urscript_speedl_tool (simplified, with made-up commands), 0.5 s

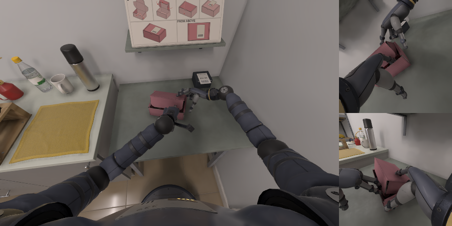R 85 556 478, -64 74 -22, -54 -23 81, 96, tips 15 -12 123, 24 105 125, 7 109 125, -10 40 66, -21 39 60. L 28 593 384, 4 98 20, -24 20 -95, 96, tips 15 12 123, 24 -105 124, 6 -105 126, -10 -41 66, -21 -39 59. Base. Head -3 54. Camera 671, 0 81 59, 100 0 0

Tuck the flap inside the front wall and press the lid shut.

right: speedl(in_tool([0.000, 0.000, 0.000, 0.00, 0.00, 0.00]), a=5)
right: rq_move(29)
right: set_thumb([0.000, 0.000, 0.000])
right: set_index([0.001, 0.002, -0.002])
right: set_middle([0.001, -0.002, -0.001])
right: set_ring([0.000, 0.000, 0.000])
right: set_little([0.000, 0.000, 0.000])
left: speedl(in_tool([-0.002, 0.001, -0.008, -0.11, 0.02, 0.03]), a=5)
left: rq_move(0)
left: set_thumb([0.000, 0.000, 0.000])
left: set_index([0.001, -0.004, -0.003])
left: set_middle([-0.001, -0.004, -0.001])
left: set_ring([0.000, 0.000, 0.000])
left: set_little([0.000, 0.000, 0.000])
set_base([0.000, 0.000, 0.000])
set_head([0.00, 0.00])
